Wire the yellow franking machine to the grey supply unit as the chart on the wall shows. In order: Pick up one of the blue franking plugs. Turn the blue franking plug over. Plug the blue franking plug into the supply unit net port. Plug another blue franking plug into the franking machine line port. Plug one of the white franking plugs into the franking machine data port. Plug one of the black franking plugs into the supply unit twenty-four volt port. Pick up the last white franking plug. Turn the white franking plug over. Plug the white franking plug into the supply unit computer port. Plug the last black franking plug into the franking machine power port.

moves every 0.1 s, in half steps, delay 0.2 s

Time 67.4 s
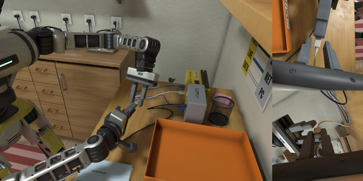C534 R500611391546500589473595515015e411619310 L502612393479589459411500546026e472577473

R500498500548500593500 L500502500
R500500500548500593500 L500502500502500499500
R500500500544500585500
R500502500528500552500 L499500498
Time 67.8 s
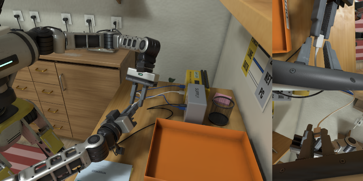C534 R501611391546500589421545542015e413614305 L502612393479589459411500546026e472577473

R500500500510500518500
hold
L500500500500500500474
hold
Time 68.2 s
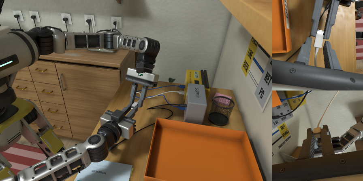C534 R500612391546500589411500546015e414612303 L502612393479589460411500546026e472577473

R500500500
hold
R500500500500500500511
hold
hold
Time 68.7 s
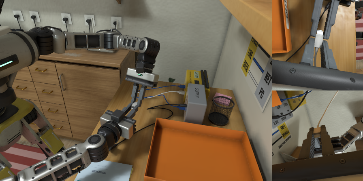C534 R501611391546500589411500546015e414612303 L502612393479589460411500546015e472577473

hold
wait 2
R489500480e489496480
R479500458e477496462 L501500502500498500500
R468500439500502500500e461500449 L507502505500488500500
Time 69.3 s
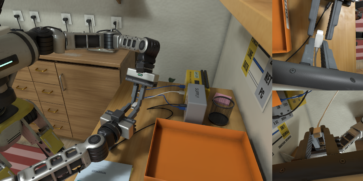C534 R501611391546500589411500546026e414612303 L502612393479589460411500546015e472577473

R457498429500506500500e445502439 L515502511500478500500
R447492419500514500500e426498429 L522500521500466500500
R439486416502520499500e412490425 L531500529500454500500
R433484415502526499500e402484428 L536500535500444500500
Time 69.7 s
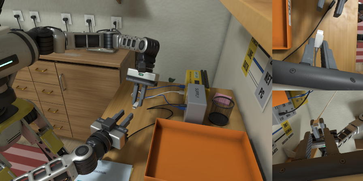C534 R494611378549500587413500549026e405611292 L504613394483589458408500538015e471577474

R431484417500528500500e398478436 L539502538500438500500
R437484423500526500500 L540502539500436500500
R445486434500524500500 L541502541500438500500
R459488451500518500500 L543502543500438500500
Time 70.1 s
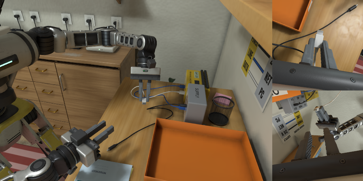C534 R479608359564500577423500564026e384608276 L511613402501589455400500498015e466576482

R475492466502512499500 L543502543500436500500
R489498483 L541502544500436500500
R496500495 L538502544500436500500
L540502545500436500500
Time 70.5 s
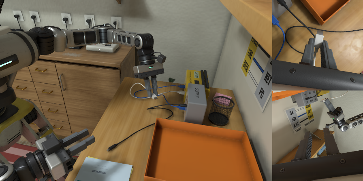C534 R470605348575500567433500575026e369604271 L520613411521589460412500452015e462575487

L540502545500436500500
L540504545500438500500
L541506541500442500500
L550516526500454500500e518498480
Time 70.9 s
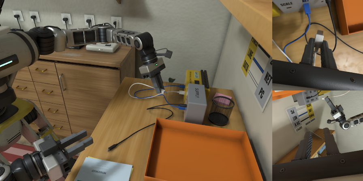C534 R469605347575499566434500575026e368604271 L529614421538589475445500416015e461574488

L557524513502468499500e524504470
L551524502502484499500
L536522496
L520512496
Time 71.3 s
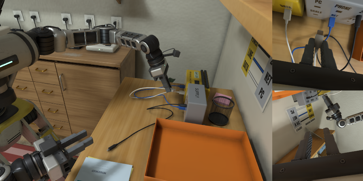C534 R469605347575499566434500575026e368604271 L540617427544589490477500403015e465575483

L506504498
hold
hold
L500500500
